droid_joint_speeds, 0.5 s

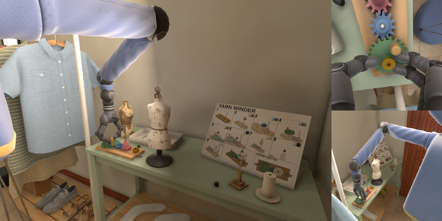R joints 97 -3 -119 99 -60 3 9, 613 195 53, -1 0 -100, -100 -3 1, 26, tips 0 -25 159, 15 24 161, -15 24 160. Torso joints 772. Base. Camera 130 -736 469, 69 69 -24, 70 -71 -1

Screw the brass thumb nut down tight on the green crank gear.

[0.18, -0.13, -0.24, 0.01, 0.30, 0.13, -1.79, 0.83, 0.000, 0.000, 0.000, 0.000, 0.001, -0.002, 0.000, 0.000, 0.000, 0.004, 0.000, 0.000, 0.000]
